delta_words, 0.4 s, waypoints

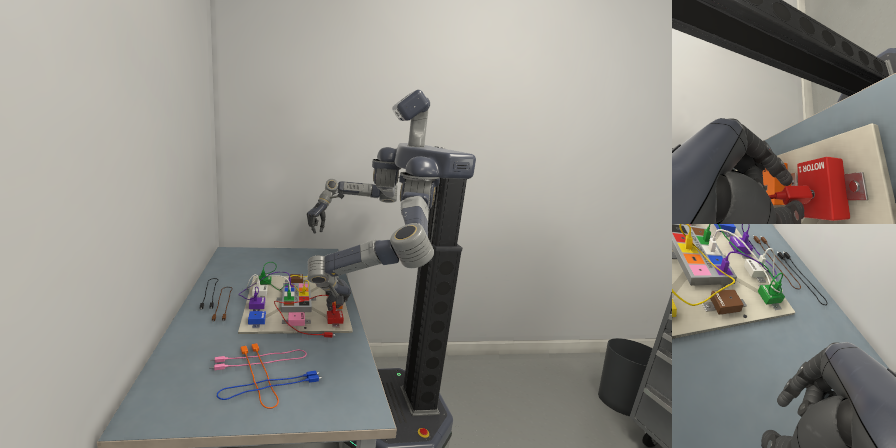R -62 520 1715, 9 99 -10, -75 0 -67, 13, tips 15 27 124, 15 67 125, 6 44 74, -10 40 66, -21 39 60. L 27 620 1136, -21 91 36, -82 3 -57, 8, tips 15 -32 124, 15 -64 126, 7 -45 64, -10 -42 57, -22 -42 53. Base. Camera 1485, 1 27 96, 100 -5 0

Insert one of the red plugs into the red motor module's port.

R right 0 close 1t500500500i500500500m500499499r500500500l500500500 L right 0 tipaway 0 close 7t500496500i501507499m500502510r500502508l501503506 B500500500
